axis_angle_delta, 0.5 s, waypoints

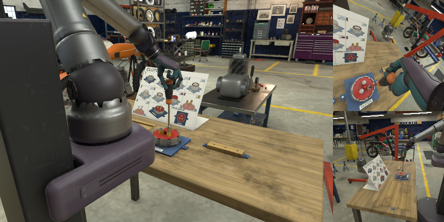R 497 148 263, 4 2 -100, 75 -66 2, 16, tips -5 31 120, 24 58 124, 4 67 125, -10 43 55, -22 42 51. Base. Camera -222 -419 489, 73 59 -34, 63 -78 0

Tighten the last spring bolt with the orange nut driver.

position: 0.0 0.0 0.0; rotation: -0.16 0.24 -0.96 0.8; gripper: 4.4; thumb: 1.6 -1.3 0.3; index: 0.0 1.8 0.0; middle: 0.1 1.0 0.0; ring: 0.0 -0.2 0.6; little: 0.1 -0.2 0.4
base: 0.0 0.0 0.0
